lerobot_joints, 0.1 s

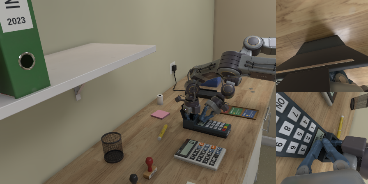R joints 97 -8 50 82 10 20 36, 435 149 48, 46 62 -64, 38 51 77, 0. L joints 100 7 47 60 56 -28 116, 488 152 24, 1 0 -100, -52 -86 0, 20. Torso joints 561. Base. Camera 103 1130 603, 54 -76 -36, -83 -55 -8
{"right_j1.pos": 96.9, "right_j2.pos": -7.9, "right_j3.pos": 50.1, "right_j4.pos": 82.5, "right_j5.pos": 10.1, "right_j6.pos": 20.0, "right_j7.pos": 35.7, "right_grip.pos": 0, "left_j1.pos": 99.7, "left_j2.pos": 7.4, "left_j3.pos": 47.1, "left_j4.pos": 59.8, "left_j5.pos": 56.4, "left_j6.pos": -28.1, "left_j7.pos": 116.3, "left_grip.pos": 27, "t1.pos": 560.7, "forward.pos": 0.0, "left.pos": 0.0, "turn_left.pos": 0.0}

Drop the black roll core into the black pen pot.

{"right_j1.pos": 96.1, "right_j2.pos": -8.2, "right_j3.pos": 49.5, "right_j4.pos": 81.9, "right_j5.pos": 9.9, "right_j6.pos": 19.8, "right_j7.pos": 35.4, "right_grip.pos": 1, "left_j1.pos": 99.6, "left_j2.pos": 6.7, "left_j3.pos": 46.4, "left_j4.pos": 58.5, "left_j5.pos": 56.7, "left_j6.pos": -29.9, "left_j7.pos": 115.3, "left_grip.pos": 15, "t1.pos": 559.8, "forward.pos": 0.0, "left.pos": 0.0, "turn_left.pos": 0.0}
